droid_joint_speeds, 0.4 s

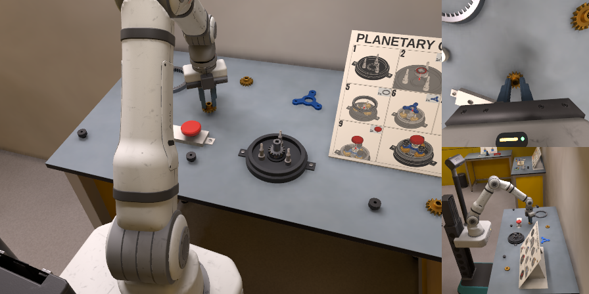R joints -15 33 102 0 45 -19, 581 145 37, 1 1 -100, 56 -83 0, 18. Torso joints 453. Camera -187 -273 710, 64 33 -70, 39 -92 -7

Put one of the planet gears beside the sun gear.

[0.26, -0.28, 0.21, -0.01, 0.09, -0.32, 0.92, 0.000]
